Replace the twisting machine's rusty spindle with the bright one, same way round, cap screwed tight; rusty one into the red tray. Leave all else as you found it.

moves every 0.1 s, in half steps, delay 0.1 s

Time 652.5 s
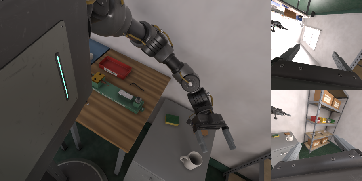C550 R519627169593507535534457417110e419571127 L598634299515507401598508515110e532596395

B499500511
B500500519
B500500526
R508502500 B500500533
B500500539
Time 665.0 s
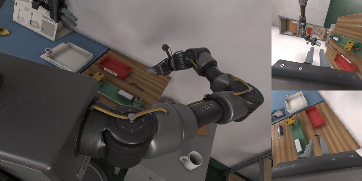C550 R545656413450574544566500575022e597595323 L449610427585526454477597512020e356596402

R500554500e500554500 L500554500e500554500
R500552500e500552498 L500550500e500552500
R500552500e500552498 L498552500e500552500
R500550500e500552500 L500550500e500552500
R500552498e500552498 L500552500e500552500
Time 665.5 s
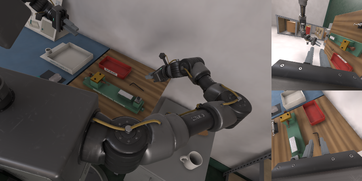C550 R545668413450574544566500575022e597608323 L449622427585526454477597512020e356608402

R500552500e500552498 L500552500e500552500
R500550500e500552500 L500552500e500552500
R500550500e500552500 L500550500e500552500
R498546500e500550498 L500546500e500552500
R500540500e500546498 L500538500e500546500
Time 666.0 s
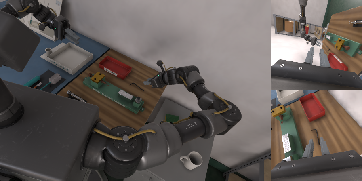C550 R545680413450574544566500575022e597620323 L449635427585526454477597512020e356620403

R500530500e500536498 L500530498e500536500
R500520500e500524498 L498520498e500524500
L498510498e500512500
R500506498 Le500504500
L500502500
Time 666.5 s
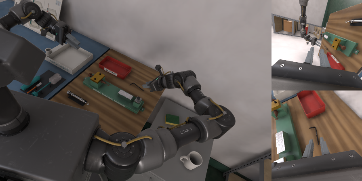C550 R545685413450574544566500575022e597625323 L449640427585526454477597512020e356626403

hold
hold
hold
R496506502
R494514504
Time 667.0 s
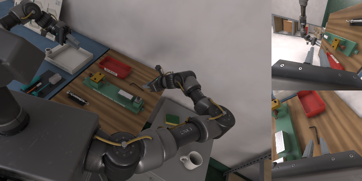C550 R545686413450574544566500575022e597625323 L449640427585526454477597512020e356626403

R490526508
R488536512
R486542512
R486542512
R490536508
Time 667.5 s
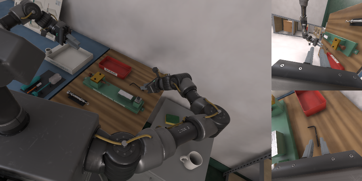C550 R542694416450575544566500575022e595629326 L449640427585526454477597512020e356626403

R494526504
R500518500
R500510500
R500506500
hold
